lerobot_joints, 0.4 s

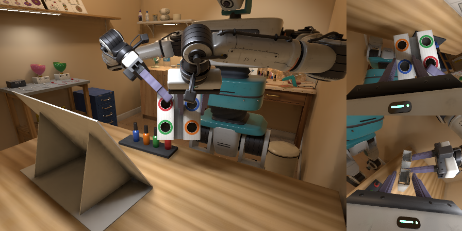R joints 60 61 -50 114 118 -74 -77, 391 -114 236, -8 75 -65, 84 40 36, 56. L joints 85 10 -81 70 123 -99 -90, 377 -37 203, -59 -27 -77, 43 -90 -1, 52. Torso joints 367. Camera 934 194 413, -83 -44 -35, -47 88 0
{"right_j1.pos": 59.8, "right_j2.pos": 60.7, "right_j3.pos": -50.3, "right_j4.pos": 113.7, "right_j5.pos": 118.2, "right_j6.pos": -73.7, "right_j7.pos": -77.4, "right_grip.pos": 44, "left_j1.pos": 85.4, "left_j2.pos": 10.3, "left_j3.pos": -80.5, "left_j4.pos": 70.2, "left_j5.pos": 123.1, "left_j6.pos": -99.1, "left_j7.pos": -89.8, "left_grip.pos": 40, "t1.pos": 366.9}

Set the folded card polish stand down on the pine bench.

{"right_j1.pos": 61.3, "right_j2.pos": 63.1, "right_j3.pos": -47.7, "right_j4.pos": 111.6, "right_j5.pos": 122.2, "right_j6.pos": -77.9, "right_j7.pos": -79.1, "right_grip.pos": 44, "left_j1.pos": 85.4, "left_j2.pos": 10.3, "left_j3.pos": -80.5, "left_j4.pos": 70.2, "left_j5.pos": 123.1, "left_j6.pos": -99.1, "left_j7.pos": -89.8, "left_grip.pos": 33, "t1.pos": 367.0}
